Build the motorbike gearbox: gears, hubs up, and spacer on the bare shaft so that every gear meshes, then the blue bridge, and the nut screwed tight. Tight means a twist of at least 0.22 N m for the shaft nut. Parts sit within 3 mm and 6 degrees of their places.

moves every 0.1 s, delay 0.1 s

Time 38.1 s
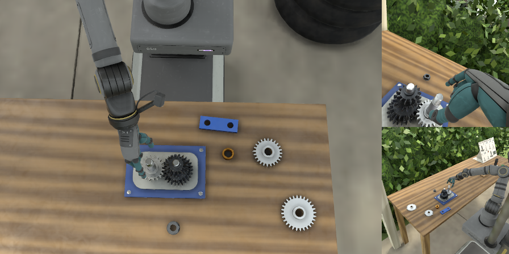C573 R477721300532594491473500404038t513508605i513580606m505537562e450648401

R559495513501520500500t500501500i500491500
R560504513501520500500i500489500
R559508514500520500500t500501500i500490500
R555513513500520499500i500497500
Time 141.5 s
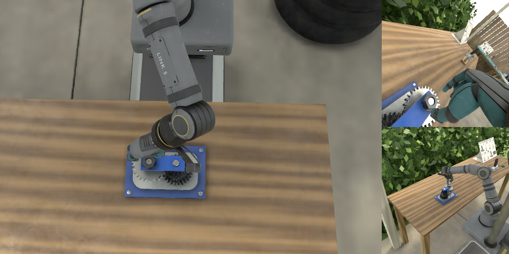C573 R473714299500600500401500486025t512514604i513565605m505536562e475649379

R493463541
R492466546
R493470543
R494476535
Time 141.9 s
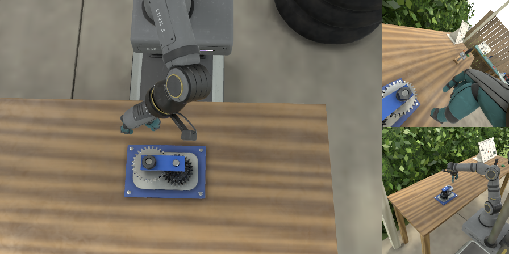C573 R471702314500600499401500486025t512514604i513565605m505536562e479642396

R496483524
hold
hold
hold
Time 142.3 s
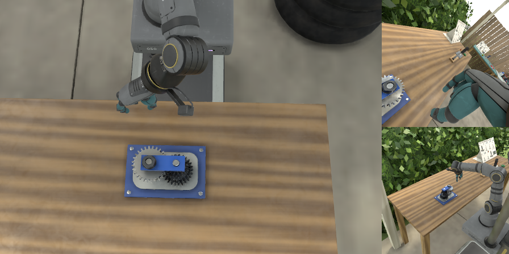C573 R470698320500600500401500486025t512514604i513565605m505536562e482640403

hold
hold
R499500500
hold
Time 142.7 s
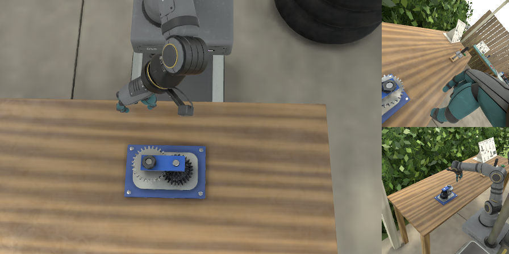C573 R470698320500600500401500486025t512514604i513565605m505536562e482640403

hold
hold
hold
